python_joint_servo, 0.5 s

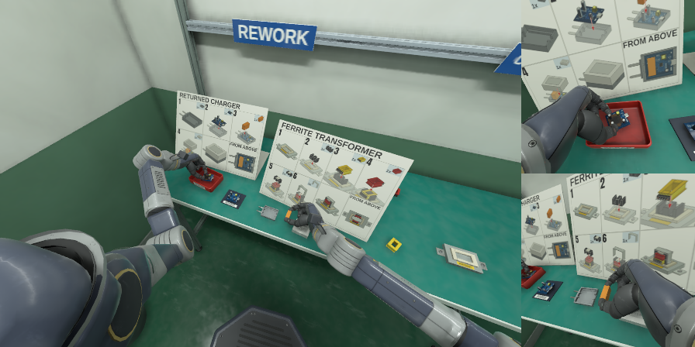R joints 61 43 -117 106 -4 -36 114, 457 2 55, 17 75 -64, 98 -22 0, 14, tips 15 27 124, 16 67 125, 7 45 63, -10 43 56, -22 42 51. L joints 28 37 13 63 31 -80 -28, 574 385 36, 3 -41 -91, -100 -6 0, 11, tips 16 -28 124, 15 -64 125, 7 -44 64, -10 -42 58, -22 -42 52. Torso joints 582. Base. Head 14 48. Camera 110 19 642, 65 16 -75, 24 -97 0
right.servo_j([1.060, 0.755, -2.043, 1.855, -0.073, -0.628, 1.987])
right.gripper.move(0.014)
right.move_thumb(0.015, 0.027, 0.124)
right.move_index(0.016, 0.067, 0.125)
right.move_middle(0.007, 0.045, 0.063)
right.move_ring(-0.010, 0.043, 0.056)
right.move_little(-0.022, 0.042, 0.051)
left.servo_j([0.492, 0.650, 0.228, 1.096, 0.542, -1.394, -0.497])
left.gripper.move(0.011)
left.move_thumb(0.016, -0.028, 0.124)
left.move_index(0.015, -0.064, 0.125)
left.move_middle(0.007, -0.044, 0.064)
left.move_ring(-0.010, -0.042, 0.058)
left.move_little(-0.022, -0.042, 0.052)
torso.move(0.582)
base.move(0.000, 0.000, 0.000)
head.move(0.243, 0.839)

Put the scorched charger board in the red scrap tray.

right.gripper.move(0.000)
right.move_thumb(0.016, 0.037, 0.121)
right.move_index(0.016, 0.058, 0.123)
left.servo_j([0.492, 0.640, 0.230, 1.074, 0.547, -1.367, -0.517])
left.gripper.move(0.010)
left.move_thumb(0.016, -0.027, 0.124)
left.move_index(0.015, -0.065, 0.125)
left.move_little(-0.021, -0.041, 0.053)
head.move(0.241, 0.840)
